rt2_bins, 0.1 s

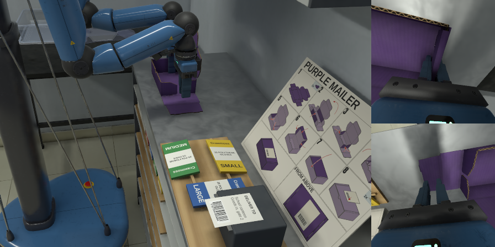R 442 -187 64, 3 2 -100, -4 100 2, 19. L 457 94 15, 0 -1 -100, -3 100 -1, 14. Base. Camera 170 -1210 637, 22 81 -55, 97 -24 4

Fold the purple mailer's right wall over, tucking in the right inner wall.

0 129 117 121 126 130 128 255 128 128 128 128 128 128 254 128 128 128
